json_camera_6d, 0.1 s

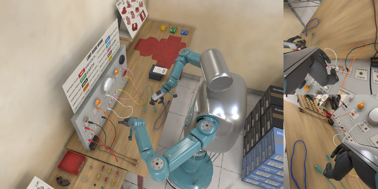R 111 73 1540, 0 64 77, -97 20 -16, 12, tips 17 28 106, 18 66 108, 7 44 74. L -131 172 1317, -85 -4 53, -53 2 -85, 13, tips 18 -27 107, 18 -67 108, 6 -43 74. Base. Camera 1329, 0 -64 -77
{"right": {"position": [0.111, 0.073, 1.540], "rotation": [0.256, 0.741, -0.621, -0.967, 0.199, -0.162], "gripper": 0.012, "thumb": [0.017, 0.028, 0.106], "index": [0.018, 0.066, 0.108], "middle": [0.007, 0.044, 0.074]}, "left": {"position": [-0.131, 0.172, 1.317], "rotation": [-0.025, 0.999, 0.036, -0.527, 0.018, -0.850], "gripper": 0.013, "thumb": [0.018, -0.027, 0.107], "index": [0.018, -0.067, 0.108], "middle": [0.006, -0.043, 0.074]}, "base": [0.000, 0.000, 0.000]}

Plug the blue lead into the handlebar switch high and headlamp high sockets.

{"right": {"position": [0.112, 0.060, 1.559], "rotation": [-0.090, 0.768, -0.634, -0.996, -0.066, 0.060], "gripper": 0.012, "thumb": [0.017, 0.028, 0.107], "index": [0.017, 0.066, 0.108], "middle": [0.007, 0.044, 0.074]}, "left": {"position": [-0.131, 0.172, 1.317], "rotation": [-0.025, 0.999, 0.036, -0.527, 0.018, -0.850], "gripper": 0.014, "thumb": [0.018, -0.026, 0.108], "index": [0.018, -0.067, 0.108], "middle": [0.006, -0.044, 0.074]}, "base": [0.000, 0.000, 0.000]}
